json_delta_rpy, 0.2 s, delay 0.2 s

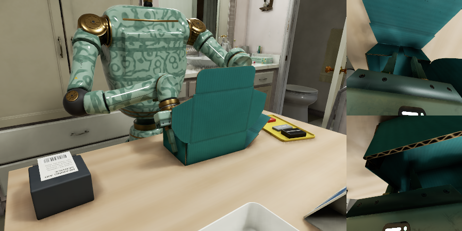R 490 -102 35, 51 -3 -86, 7 100 1, 27. L 492 120 81, 8 -9 -99, 99 -10 9, 38. Base. Camera 1047 -460 372, -81 49 -33, 51 86 0

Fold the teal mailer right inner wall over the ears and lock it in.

{"right": {"position": {"x": -0.1, "y": -3.1, "z": -0.2}, "rotation": {"roll": 1.4, "pitch": -0.1, "yaw": -0.2}, "grip": 0.00}, "left": {"grip": 0.38}}
